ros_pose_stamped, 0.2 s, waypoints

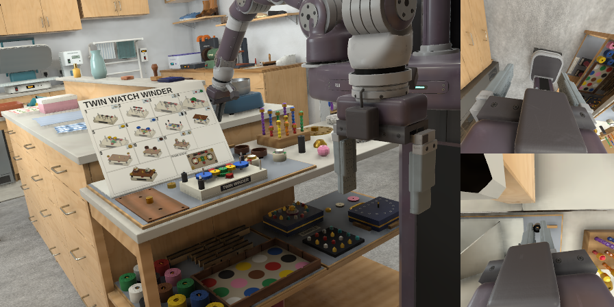R 3 -776 130, 5 -38 -93, -99 -12 0, 14. L 405 174 195, 0 0 -100, 0 -100 0, 94. Base. Camera 842 469 401, -56 -79 -26, -79 60 -10
right_pose: {position: {x: 0.0029, y: -0.7759, z: 0.1303}, orientation: {x: 0.735, y: -0.650, z: 0.145, w: 0.127}}
right_gripper: {position: 0.0144}
left_pose: {position: {x: 0.4047, y: 0.1744, z: 0.1954}, orientation: {x: -1.000, y: 0.000, z: 0.001, w: 0.001}}
left_gripper: {position: 0.0940}
base: {forward: 0.0000, left: 0.0000, turn_left: 0.000}

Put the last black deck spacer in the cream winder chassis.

right_pose: {position: {x: -0.0150, y: -0.7498, z: 0.1503}, orientation: {x: 0.666, y: -0.721, z: 0.131, w: 0.140}}
right_gripper: {position: 0.0004}
left_pose: {position: {x: 0.4049, y: 0.1748, z: 0.1953}, orientation: {x: -1.000, y: 0.000, z: 0.000, w: 0.000}}
base: {forward: 0.0002, left: 0.0001, turn_left: 0.000}
